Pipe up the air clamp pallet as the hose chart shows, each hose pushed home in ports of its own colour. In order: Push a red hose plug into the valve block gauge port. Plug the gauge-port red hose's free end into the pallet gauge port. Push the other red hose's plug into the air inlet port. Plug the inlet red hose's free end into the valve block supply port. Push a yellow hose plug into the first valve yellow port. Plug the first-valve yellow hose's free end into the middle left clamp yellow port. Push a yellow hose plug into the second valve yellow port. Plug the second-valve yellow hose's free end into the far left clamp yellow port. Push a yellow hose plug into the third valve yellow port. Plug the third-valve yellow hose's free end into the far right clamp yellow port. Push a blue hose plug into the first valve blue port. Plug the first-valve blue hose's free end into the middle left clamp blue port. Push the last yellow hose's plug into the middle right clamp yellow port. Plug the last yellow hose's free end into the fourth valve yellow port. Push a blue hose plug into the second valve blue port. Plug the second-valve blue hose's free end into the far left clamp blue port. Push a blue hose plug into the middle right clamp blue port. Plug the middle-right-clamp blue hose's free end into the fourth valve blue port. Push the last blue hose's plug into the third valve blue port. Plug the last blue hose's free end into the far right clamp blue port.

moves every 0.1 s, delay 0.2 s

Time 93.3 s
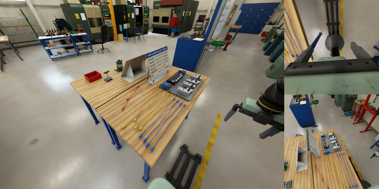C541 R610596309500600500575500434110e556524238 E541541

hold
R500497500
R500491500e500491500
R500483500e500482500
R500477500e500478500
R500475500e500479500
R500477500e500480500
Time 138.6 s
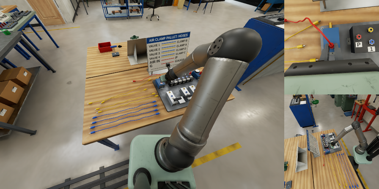C555 R546657400484585550595500530014e561536313 E500555

R499505500
R500505500
R500505500
R500506500
R500507500
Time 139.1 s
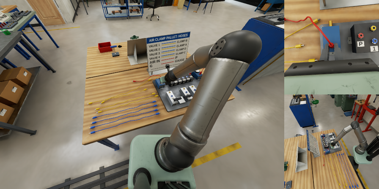C555 R546660400484585550595500530014e564538315 E500555

R500509500
R500508500
R500510500
R500512500
R500514500
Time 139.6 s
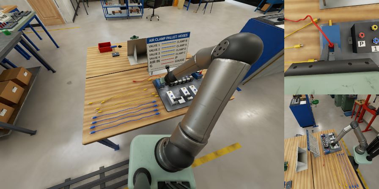C555 R546661400484585551595500530014e567540316 E500555

R500512500
R500500500499500500500
hold
hold
hold
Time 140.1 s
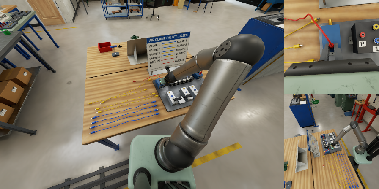C555 R546662399484585551595500530014e569541316 E500555

hold
hold
R500501500499500500511
hold
R500500500
hold
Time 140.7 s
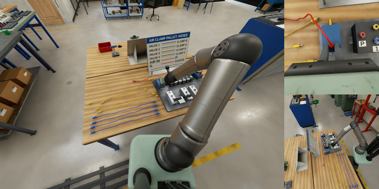C555 R546662400484585550595500530025e567540316 E500555

R501497499
R501492496
R501487493500501500500
R501483492498501499500
R500483492496502499500
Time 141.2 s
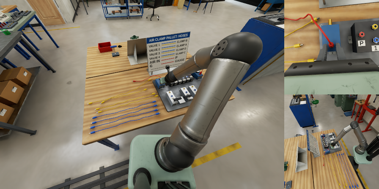C555 R547661399484585550595500530025e566539315 E500555

R498484494494504499500
R497487496491505498500e454491496
R494489498488507497500e456497501
R493492499485509497500e459502506
R490494501483510497500e462507511
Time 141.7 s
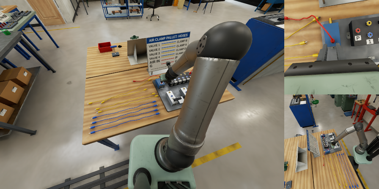C555 R546652395488590543597501525025e547532310 E500555

R488495502482511497500
R488495502481512497500
R488494502481512498500
R486494502481512500500
R484495502481513501500
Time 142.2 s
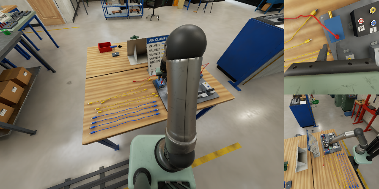C555 R541648395499599513600500505025e528536316 E500555

R483497502482513502500
R483498503482513503500
R483501503483514504500
R481504504484514505500
R481507504484514506500
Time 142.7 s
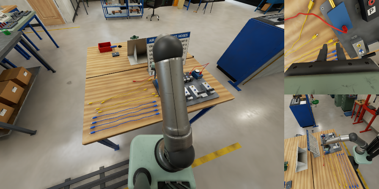C555 R532645397496598479598500480025e523548329 E500555

R481510504485515507500
R481512504486516507500
R480512505486516508500
R479512507488517508500
R478511508489518508500
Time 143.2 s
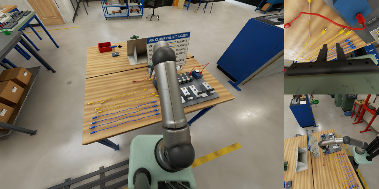C555 R521650399477586455588500453025e525564342 E500555

R476509508490518509500
R475509510491518509500
R474508512493519509500
R473507513495520508500
R472507514496521508500
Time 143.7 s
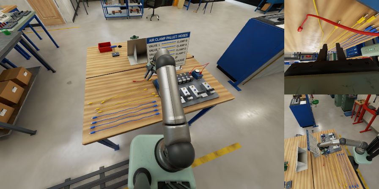C555 R509655403448570451568499427025e530577350 E500555

R471507515496521507500
R472507515497521506500e496497498
R472508515499522505500e493493497
R473509515500521504500
R475510515500519503500
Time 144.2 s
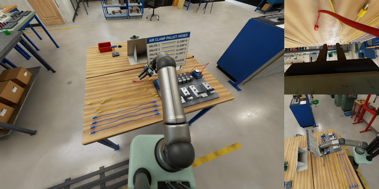C555 R493659411424557470536499407025e531579351 E500555

R481512512500516502500
R486512509500512501500
R491512506501507500500
R496511503501504500500
R499506501
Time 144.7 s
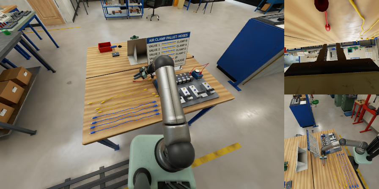C555 R481665418415553496504499400025e528577350 E500555

hold
hold
R499506500
R500512500
R500517501499499500500
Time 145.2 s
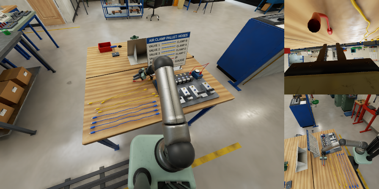C555 R480668419415553500500500400025e528578350 E500555

R500517501
R500516500
R501512500
R501509500
R500506500
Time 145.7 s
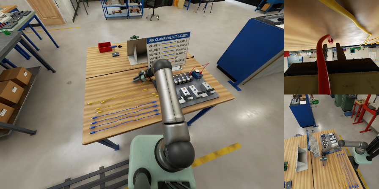C555 R480676419415553498501499400025e528584353 E500555

hold
R500502500500500499500
R500502500500500499476
hold
hold
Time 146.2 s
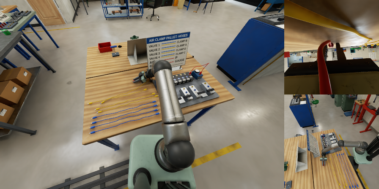C555 R480678419415553499501500400024e528586353 E500555

hold
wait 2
R501497499500499499500
R503491498500498498500
R507485498500496496500
R511483497500493494500
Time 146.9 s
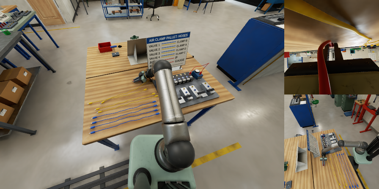C555 R481677419416554498503500400014e528584353 E500555

R516483496501490492500
R522483496501487489500e493493496
R526484495502485487500
R528486495503483487500
R529486495504482487500
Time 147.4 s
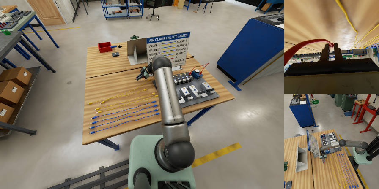C555 R489668417427566485520500402014e527580351 E500555

R529487495505483486500
R529486495506483486500
R529485496506483487500
R529486497507483488500
R529486497508483488500
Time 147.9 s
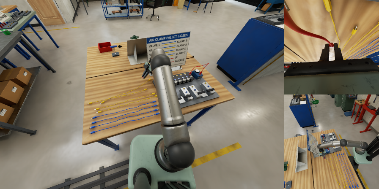C555 R506660414453584473550500413014e524575348 E500555

R530485497509483489500
R529485498510483489500
R528484499510483490500
R528483499511483491500e493479485
R527483499512483491500
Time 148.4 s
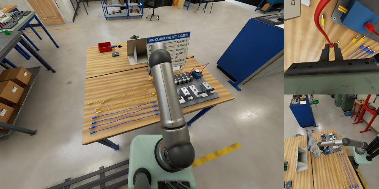C555 R522652413480595478575500434014e521566343 E500555

R526482500512483492500
R527483500512483493500
R528486500513483494500
R527489500513483495500
R528492501514484496500
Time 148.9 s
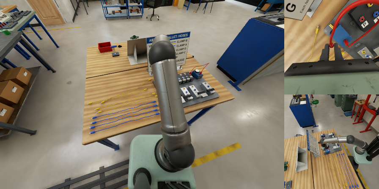C555 R537643413499600497593500462014e520553333 E500555

R529498501514484497500
R528502500514483497500
R527506500514483498500
R526509500514484500500
R525512500514484501500
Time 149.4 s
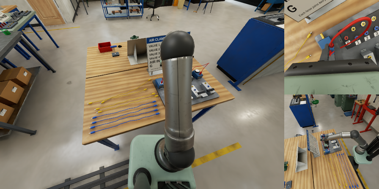C555 R552641413502597524600500494014e528542323 E500555

R523515500514484502500
R519516500512485502500
R516516500510488502500
R511516500507492502500
R507515499505494501500
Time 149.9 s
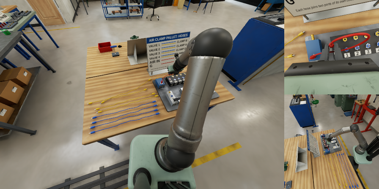C555 R565650413488587547597500524014e554539320 E500555

R503514499
R501511500
R500506501
R500502500
hold
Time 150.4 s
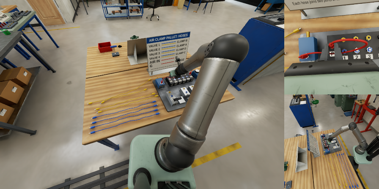C555 R567656413485585550596500529014e563542320 E500555

hold
R500501500
R500503500
R500505500500500501500
R500505500
R501505500
R500505500
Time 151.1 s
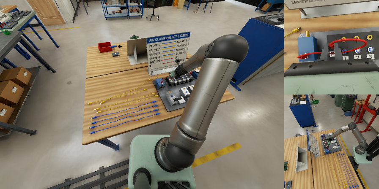C555 R567657413484585550596500529014e565543321 E500555

R500506500
R500506500
R500507500
R500508500
R500509500
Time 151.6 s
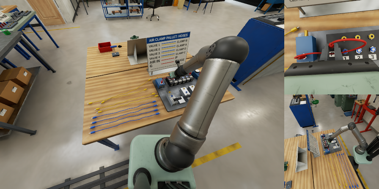C555 R568660413484585550596500529014e567545322 E500555

R500509500
R500511500
R499513500
R499515500
R500513500
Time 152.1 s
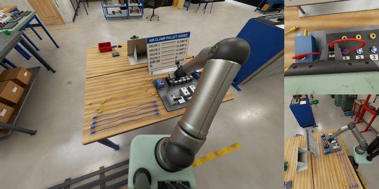C555 R568661414484584551596500529014e569546323 E500555

R500501500499500500500
hold
hold
hold
hold
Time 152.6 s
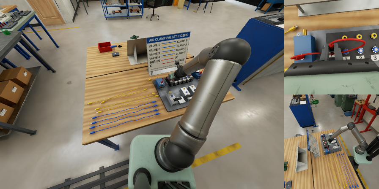C555 R568662413484585551596500529014e569546322 E500555

hold
R500501500499500500510
hold
hold
hold
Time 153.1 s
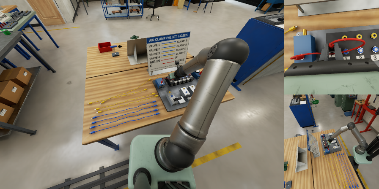C555 R568662413484585550596500529024e569546323 E500555

R500496499
R501491496
R501485493500499500500
R502480491499498499500
R502476491497496499500
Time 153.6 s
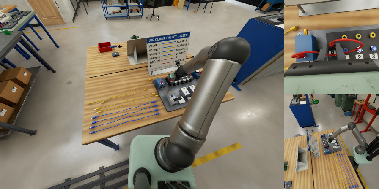C555 R568660412484585550596500530024e568545322 E500555

R500473492494493498500
R498471493492489497500
R495472495490486495500
R493473498488484494500
R489475500487482493500
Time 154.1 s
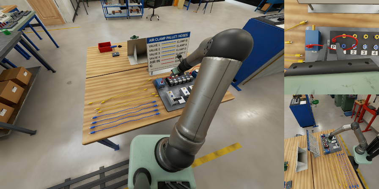C555 R568645408481590539590500543024e559538316 E500555

R486478501488482491500
R484479502489482490500
R480481504489482490500
R479485505490482490500
R477489505491482489500
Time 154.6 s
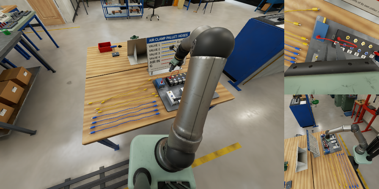C555 R560632408488598513571499570024e550538319 E500555

R476491506491482488500
R474495507492482487500
R474499508494481487500
R475502508495481487500
R476505508495482486500
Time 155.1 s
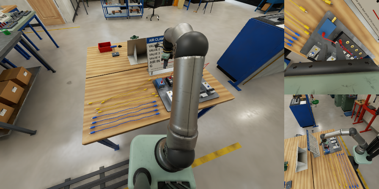C555 R547627411510599496542500591024e539543326 E500555

R477509509496482486500
R478512509498482486500
R480515508499482486500
R481518508499482485500
R484521508500482485500
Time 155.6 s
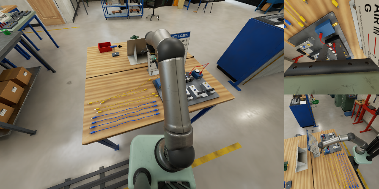C555 R534632416537593497508500600024e526550332 E500555

R486522508502482486500
R489524507503482486500
R492526507504482486500
R493527506505482486500e471510496
R493527506506482486500
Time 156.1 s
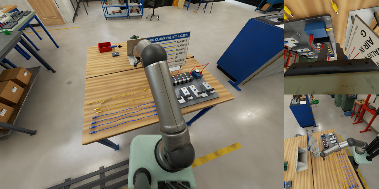C555 R527644420559579516474500597024e513555333 E500555

R492527506506482487500
R493527506506483489500
R494526505506486491500
R495524504506489493500
R497521503504492495500
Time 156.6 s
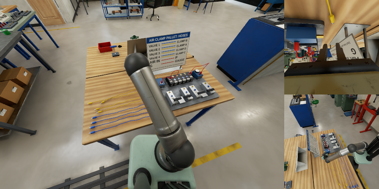C555 R523659423566561545444500583024e497563330 E500555

R498516501502495497500
R499510500
R500505500501499499500
hold
hold
